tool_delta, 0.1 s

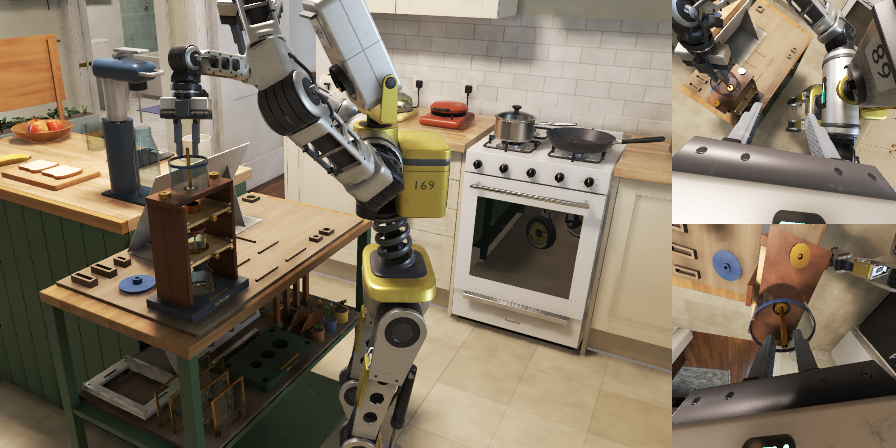R -343 400 1395, 0 97 -26, 100 0 0, 26. L -150 148 1258, 7 82 57, 99 0 -13, 60. Base. Camera 804, 0 38 92, 100 -1 0

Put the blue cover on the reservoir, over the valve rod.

R495500475500500499500 L500500500500500500500 B500500500
